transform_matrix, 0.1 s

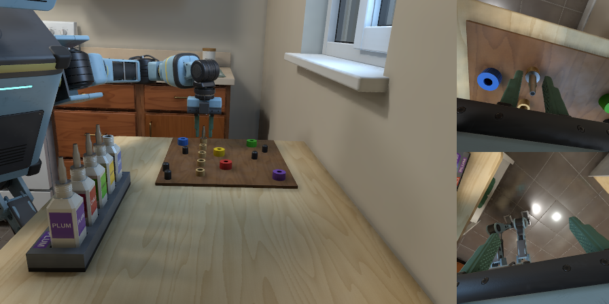R 358 -279 1041, 0 0 -100, 0 -100 0, 110. L 307 570 822, 0 0 -100, 77 64 0, 32. Base. Camera 1062 -317 1153, -56 76 -32, 80 60 4
right matrix: 1.000 0.000 0.000 0.358 0.000 -1.000 0.000 -0.279 0.000 0.000 -1.000 1.041; gripper: 0.110
left matrix: -0.644 0.765 -0.005 0.307 0.765 0.644 0.003 0.570 0.006 -0.002 -1.000 0.822; gripper: 0.032
base: 0.000 0.000 0.000

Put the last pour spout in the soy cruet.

left matrix: -0.644 0.765 -0.005 0.307 0.765 0.644 0.003 0.570 0.005 -0.002 -1.000 0.823; gripper: 0.000
